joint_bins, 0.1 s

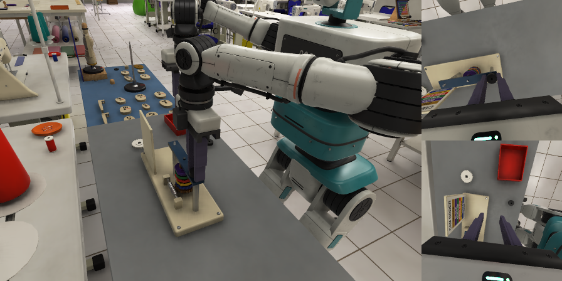R joints 114 46 -100 113 -72 91 -24, 403 -185 188, 0 1 -100, -100 1 0, 47. L joints 103 21 -97 87 -77 89 62, 484 73 150, 0 0 -100, 4 100 0, 28. Torso joints 342. Base. Camera 673 502 532, -39 -75 -54, -90 44 4

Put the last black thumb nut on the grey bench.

128 128 128 128 128 128 128 93 130 128 126 128 130 126 171 1 128 128 128 128
